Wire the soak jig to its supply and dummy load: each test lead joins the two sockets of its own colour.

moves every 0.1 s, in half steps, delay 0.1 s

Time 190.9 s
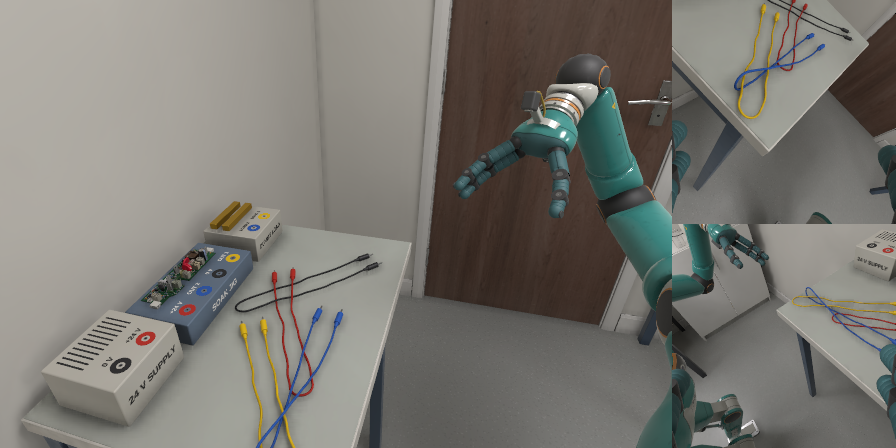C531 R557574389442557442437514577126t500425646i512574647m488574647e632602432 L487609297500559581584457532126t500575645i512426647m488426647e501640218

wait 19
R500496500 L500494500e500490490
R502484499e488492501 L500482500e504468470
R503468498501500502500e484482502 L502468499501500502500e508448460
R502456499e486470500 L502456499e509436461
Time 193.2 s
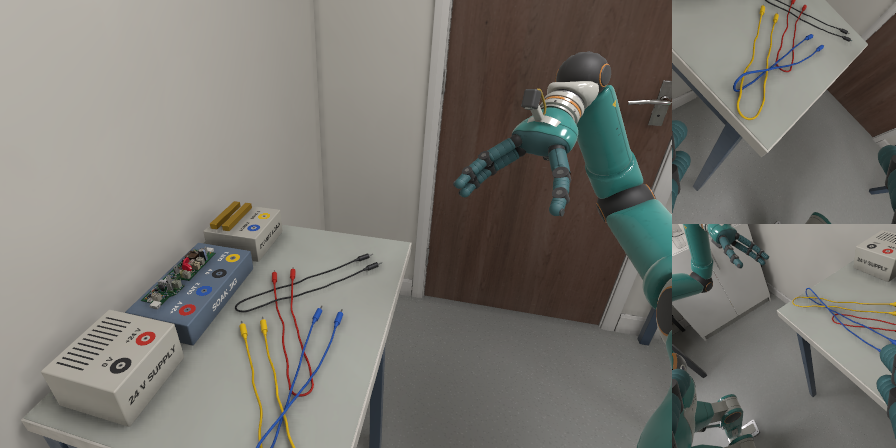C531 R557573389442557442437514577126t500425646i512574647m488574647e631601432 L487608297500559581584457532126t500575645i512426647m488426647e501637215

R503448500e488458501 L502446499e507426465
R503444500e492452499 L500442500e506424471
R502450499501500502500e496456498 L500452500500500500500e511436477
R502458499e500462497 L502458499501500502500e514444482
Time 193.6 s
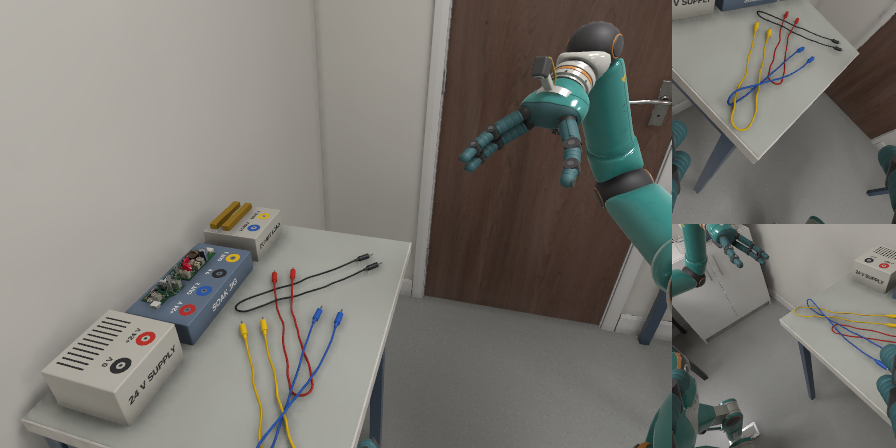C531 R558561389441557442437513577126t500425646i512574647m488574647e629592433 L487595297499559581585457532126t500575645i512426647m488426647e502621208

R502460499e502462496 L502458499e516446484
R503458500e502460496 L500456500e516442484
R503456500e503458493 L500456500e516440484
R502460499e503462493 L502458499e518442484
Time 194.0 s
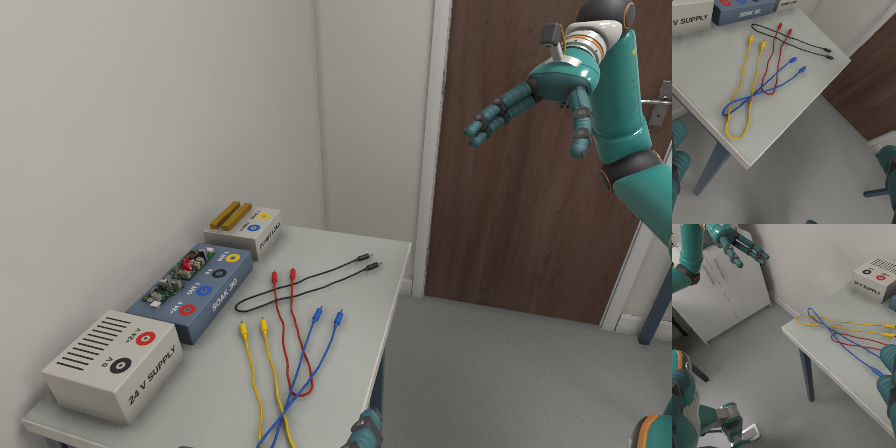C531 R558552389441557442437512577126t500425646i512574647m488574647e629583432 L487587297499558581585458531126t500575645i512426647m488426647e505608204

R500460500e504462492 L502460499e521442485
R498460501e506460491 L500462500e523440484
R497466502e507462490 L497468500e526442484
R494480502e508474487 L496484501499500498500e528450485
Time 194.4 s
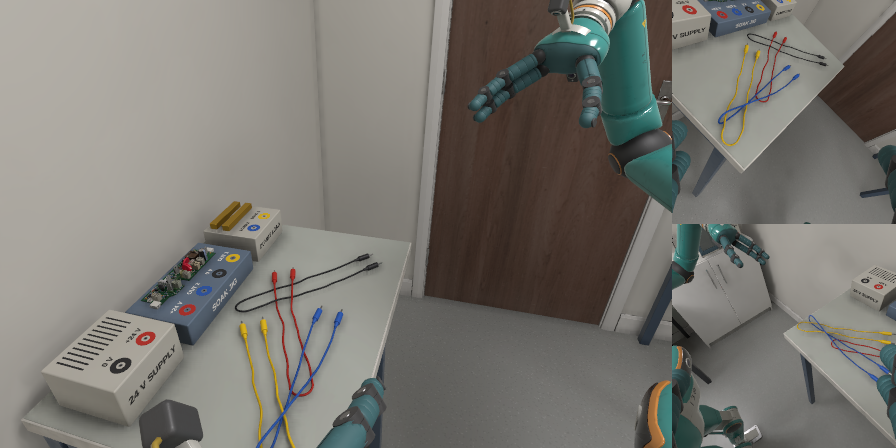C531 R559542389441556442437512577126t500425646i512574647m488574647e629573430 L488576297499558581585458531126t500575645i512426647m488426647e509595201

R491496504498502497500e503488490 L494500502498500497500e524464485
R491508504 L497510502e510486490
L498510501e502500496
hold
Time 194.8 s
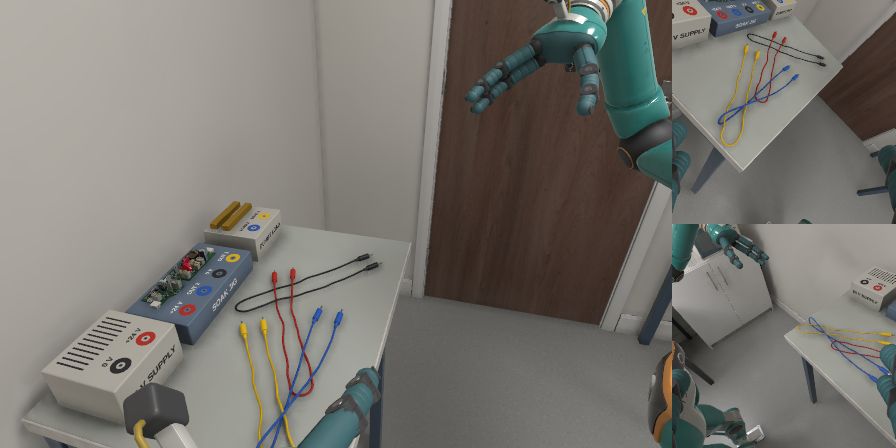C531 R557541389442557442437515577126t500425646i512574647m488574647e630570428 L487575297500559580584457532126t500575645i512426647m488426647e514587198

hold
hold
B503499501
B514497506
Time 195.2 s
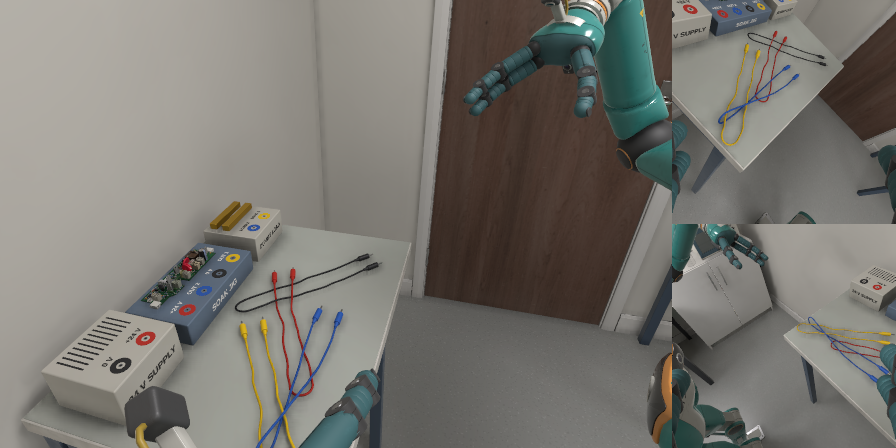C531 R557541389442557442438514577126t500425646i512574647m488574647e630570428 L487575297500559580584457532126t500575645i512426647m488426647e514587198

B528494512
B542491518
R490502507 B552489521
B556488523
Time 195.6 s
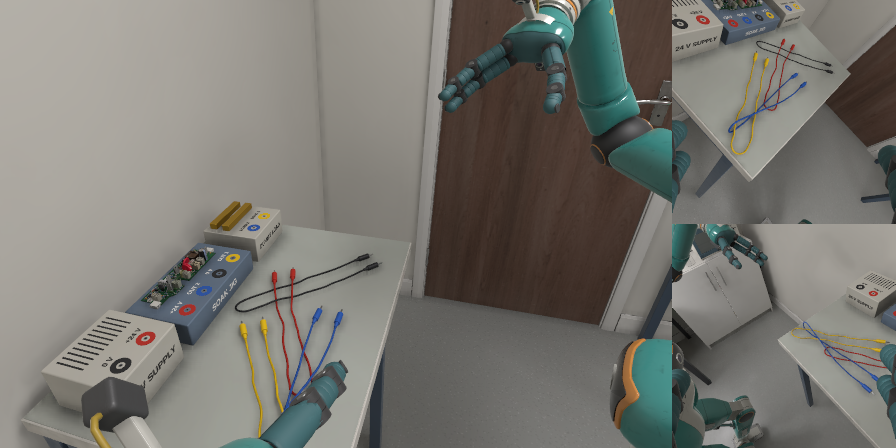C531 R546540394443557440435514575126t500425646i512574647m488574647e617570435 L478575299497559581584457535126t500575645i512426647m488426647e508587201

B557488524
B553489523
B546490520
B534492515
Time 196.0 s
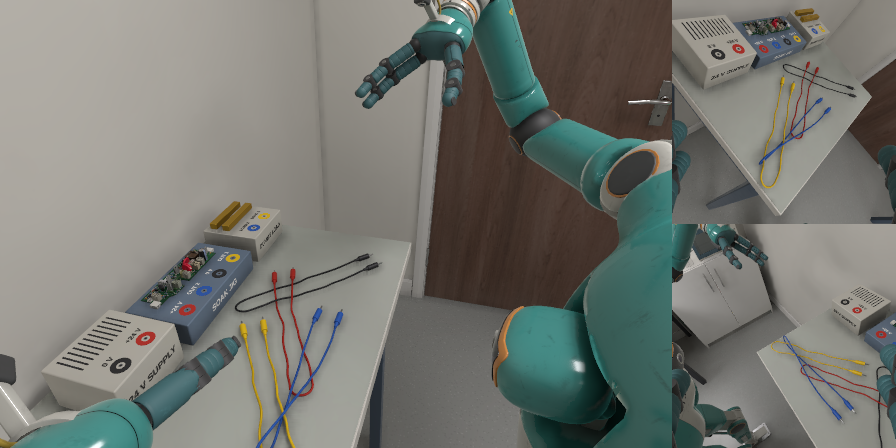C531 R517540404448557436430514570126t500425646i512574647m488574647e586570449 L457575304492559580581457540126t500575645i512426647m488426647e494587209

B519496508
hold
hold
hold
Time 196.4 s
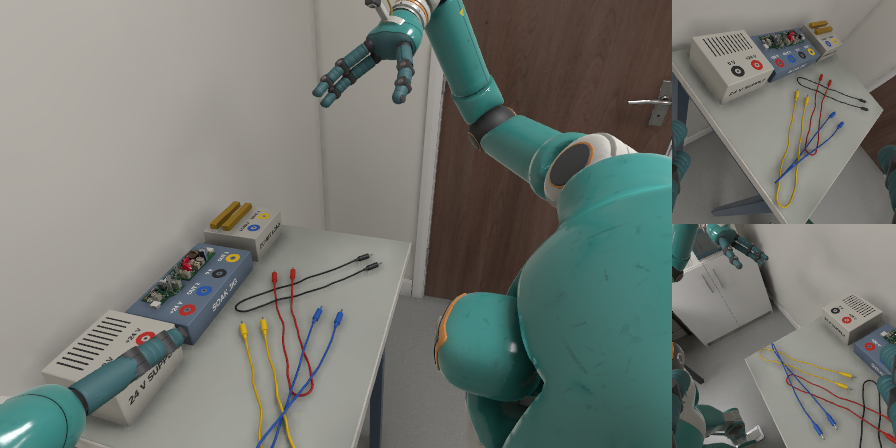C531 R504541407450557435428515568126t500425646i512574647m488574647e573570455 L447575306490560580579457543126t500575645i512426647m488426647e488587211

hold
hold
hold
hold
